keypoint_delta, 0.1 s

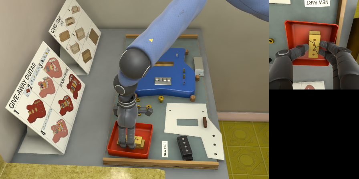R -55 858 683, 0 100 -3, -17 -2 -98, 31, tips 0 -28 176, 15 26 178, -15 25 178. Base. Camera 911, -3 67 74, 100 5 0

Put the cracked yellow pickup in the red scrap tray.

R500500500501500504500499495t500498500i500502500m500502500 B500500500
